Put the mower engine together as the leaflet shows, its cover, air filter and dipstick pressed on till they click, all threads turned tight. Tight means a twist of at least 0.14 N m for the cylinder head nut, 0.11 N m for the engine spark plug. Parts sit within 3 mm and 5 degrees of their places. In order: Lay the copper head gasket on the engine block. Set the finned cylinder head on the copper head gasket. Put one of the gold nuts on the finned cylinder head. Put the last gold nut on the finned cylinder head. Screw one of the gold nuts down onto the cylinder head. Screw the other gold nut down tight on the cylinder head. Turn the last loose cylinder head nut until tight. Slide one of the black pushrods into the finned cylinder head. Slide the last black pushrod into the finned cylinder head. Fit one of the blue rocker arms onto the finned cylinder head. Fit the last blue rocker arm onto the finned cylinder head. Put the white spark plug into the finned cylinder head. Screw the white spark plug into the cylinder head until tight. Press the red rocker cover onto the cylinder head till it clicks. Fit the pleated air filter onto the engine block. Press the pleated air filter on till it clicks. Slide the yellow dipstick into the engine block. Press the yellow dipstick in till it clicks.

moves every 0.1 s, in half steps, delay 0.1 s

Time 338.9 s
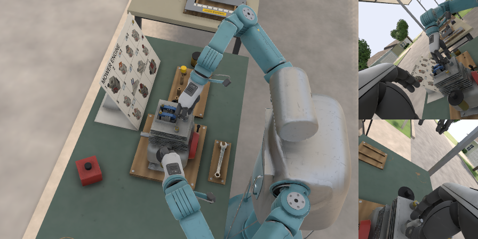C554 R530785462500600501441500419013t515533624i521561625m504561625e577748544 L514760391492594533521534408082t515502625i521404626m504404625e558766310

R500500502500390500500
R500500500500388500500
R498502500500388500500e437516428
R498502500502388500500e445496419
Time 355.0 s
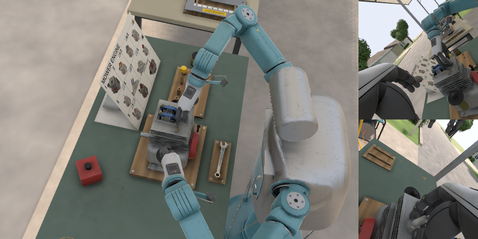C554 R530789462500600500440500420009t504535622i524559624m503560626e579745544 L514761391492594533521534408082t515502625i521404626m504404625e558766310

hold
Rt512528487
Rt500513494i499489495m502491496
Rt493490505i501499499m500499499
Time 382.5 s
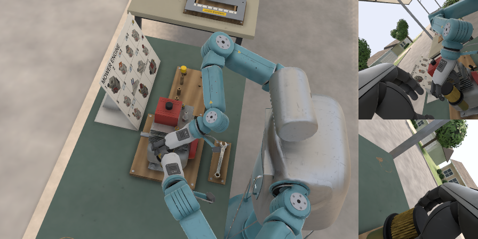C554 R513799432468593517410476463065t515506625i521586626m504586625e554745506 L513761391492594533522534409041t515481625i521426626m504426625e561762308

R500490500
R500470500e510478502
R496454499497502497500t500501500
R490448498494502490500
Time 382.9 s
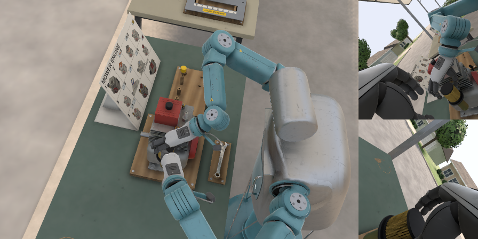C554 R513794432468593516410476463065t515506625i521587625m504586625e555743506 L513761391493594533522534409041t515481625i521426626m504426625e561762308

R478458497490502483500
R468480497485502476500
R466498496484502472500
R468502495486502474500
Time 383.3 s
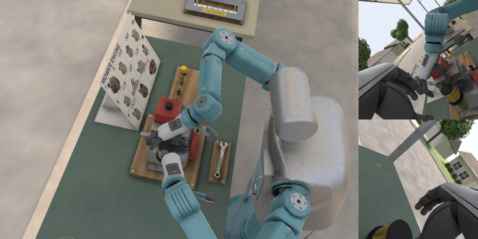C554 R508788431483598508407487466065t515507625i521587625m504586625e555742507 L514760391492594533522534409041t515481625i521426626m504426625e561762308

R475502494488502481500
R482502496489502485500
R488502499492502490500
R494500501
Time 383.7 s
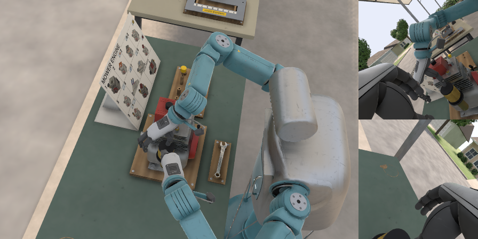C554 R504788429497600500405498468065t515507625i521587625m504586625e554747507 L513761391492594533522534409041t515481625i521426626m504426625e561762308

hold
hold
hold
R498508500
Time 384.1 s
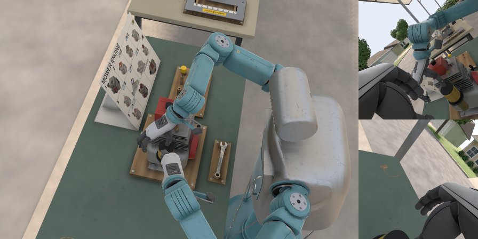C554 R504788429498600499405498469065t515507625i521587625m504586625e553747507 L514760391492594533522534409041t515481625i521426626m504426625e561762308

R496514499
R497518497e499502498
R499520498
R500520500
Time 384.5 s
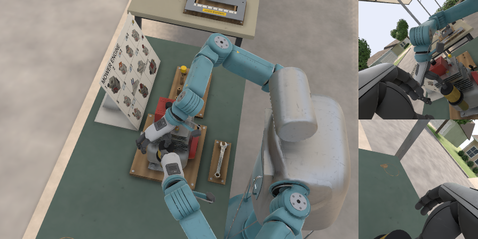C554 R503791429498600499405498469065t514506625i521587625m504586625e553748506 L513760391492594533522534409041t515481625i521426626m504426625e561762308

R500526502t501501500
R500530502
R500532500502500500500
Rt501502500
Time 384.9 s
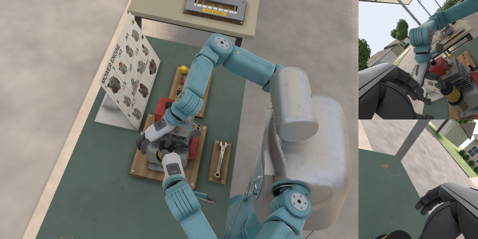C554 R503791429499600499405499469066t514506624i521587625m504586625e553748506 L514760391492594533522534409041t515481625i521426626m504426625e561762308

R500528502t502502500
R500520502
R500510502t503502501
R500498500
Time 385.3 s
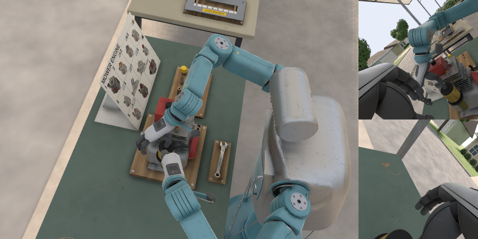C554 R503791429501600500405501469065t514506624i521587625m504586625e553748506 L514761391492594533522534409041t515481625i521426626m504426625e561762308

R502486500
R504482501
R504484501t500499500
R501492502t499499500
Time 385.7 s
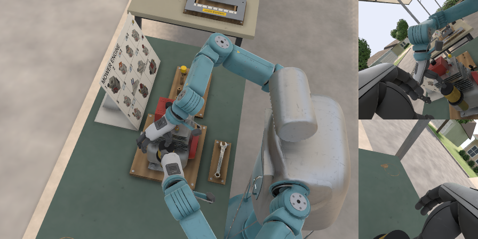C554 R504789429499600500405499469063t516508625i521587625m504586625e553747506 L514760391492594533522534409041t515481625i521426626m504426625e561762308

hold
R500500500
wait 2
R500500500
R502492509500500502500t500505500i500494500m500494500
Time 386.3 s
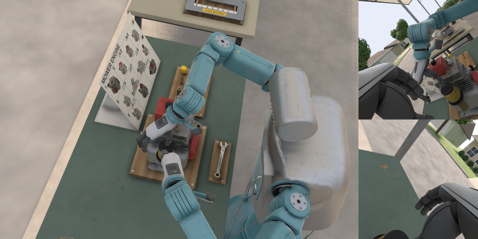C554 R504788429498600500405498469064t516507625i521587625m504586625e553747506 L514760391492594533522534409041t515481625i521426626m504426625e561762308

R503476521499500506500t500510500i500488500m500489500
R506458545498500510500t500511500i500488500m500488500
R511446568499500514500t499509500i500495500m500495500e534474564
R513436585498500518500t499503500i500497500m500497500
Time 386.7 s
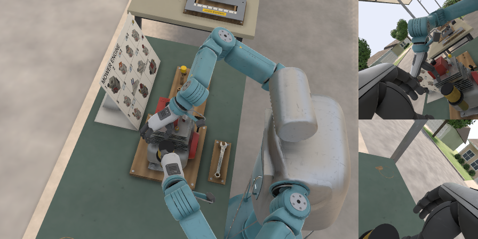C554 R505782436493600499405493469044t516517625i521575625m504575626e556745512 L513761391493594533522534409041t515481625i521426626m504426625e561762308

R514430596497500520500t500502500i500498500
R516442605498500518500t500502499i500496499m500497499
R519466611500500516500t500501500i500499500m500499500
R520500614505500515500e571526591
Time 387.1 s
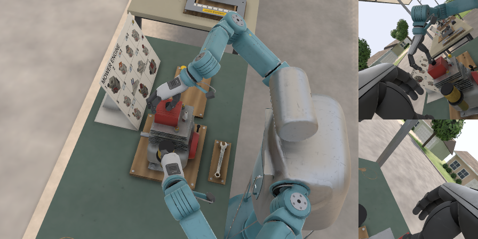C554 R507769458478598497407478469037t515520624i521572625m504573625e567742531 L513761391493594533522534409041t515481625i521426626m504426625e561761308

R521532612506500510500e574538585
R522550608507500506500e575546575
R522558608507502504500
R524558608506502501500
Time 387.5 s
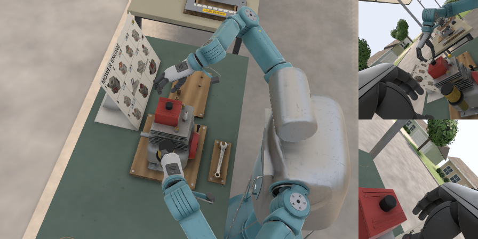C554 R512775482471596501409472468038t515520625i521573625m504573625e583750549 L513761391493594533522534409041t515481625i521426626m504426625e561762308

R524558606504500499500
R526558607504500499500
R529558605505500497500
R530556606
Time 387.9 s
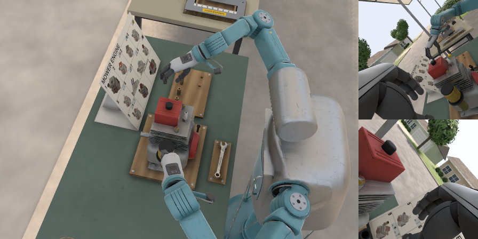C554 R517788506470595504409473467038t515520625i521573625m504573625e602762561 L513761391493594533522534409041t515481625i521426626m504426625e561762308

R530556606503500497500
R532556606
R535556605
R534554600
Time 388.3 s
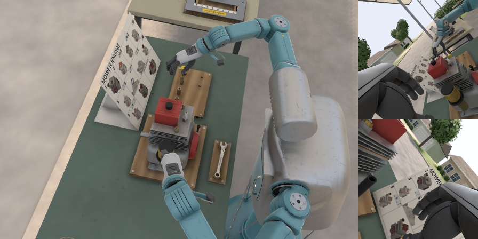C554 R524800529472596506409475467038t515520625i521573625m504573625e622770564 L513761391493594533522534409041t515481625i521426626m504426625e561762308

R532550592
R528544581
R523538567
R516536547500500498500e517510496 Le502500500
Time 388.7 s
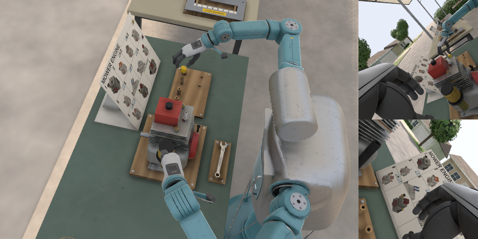C554 R531811548472596505409475467038t515520625i521573625m504573625e636772563 L514761391493594533522534409041t515481625i521426626m504426625e561762308

R509534525
R502524509
R501510502
hold
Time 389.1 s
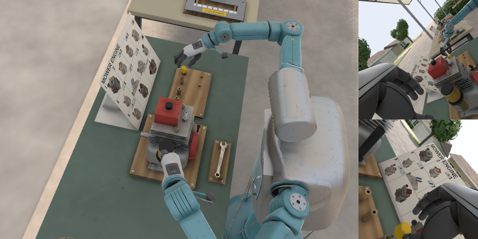C554 R533817553472596505409476467038t515520625i521573625m504573625e639773562 L513760391492594533522534409041t515481625i521426626m504426625e561762308

hold
hold
R500514498
R500528498
R502530500
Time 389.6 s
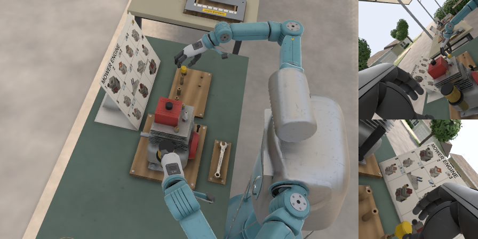C554 R533818553473596506409476467038t515520625i521573625m504573625e639773562 L514760391492594533522534409041t515481625i521426626m504426625e561762308

R502524500
R502514500
hold
hold
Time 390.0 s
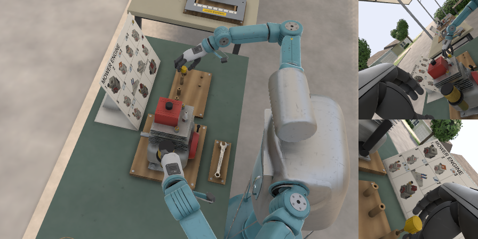C554 R533823553473596506409476467038t515520625i521573625m504573625e639774562 L514761391492594533522534409041t515481625i521426626m504426625e561762308

hold
Rt500506500i500495500m500495500
hold
Rt500506500i500495500m500494500
Rt500505500i500495500m500494500
